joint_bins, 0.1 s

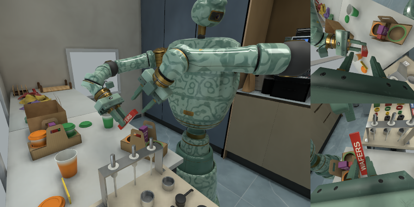R joints 81 45 -83 87 144 -73 132, 507 -118 186, -11 73 -67, 99 13 -1, 21. L joints 102 26 -94 96 121 -55 85, 496 -46 276, 7 -67 -74, -8 74 -67, 50. Torso joints 338. Base. Camera 904 313 456, -77 -55 -32, -58 81 1

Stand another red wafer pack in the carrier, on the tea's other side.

128 128 128 128 128 128 128 46 127 127 128 127 127 129 128 115 128 128 128 128
